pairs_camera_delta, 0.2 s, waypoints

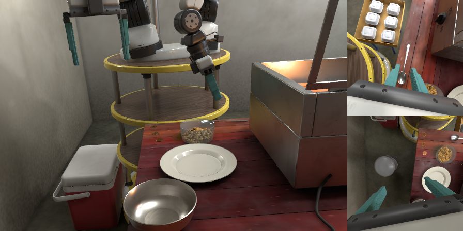R -176 -143 689, 6 93 35, 94 -17 31, 110. L 148 -73 976, 40 85 34, 5 36 -93, 32. Camera 392, -6 -93 -35

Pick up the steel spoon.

R: position x=+1 y=+0 z=+0 | L: position x=+5 y=+41 z=+15 rotation rx=-0.5 ry=-1.2 rz=-0.2
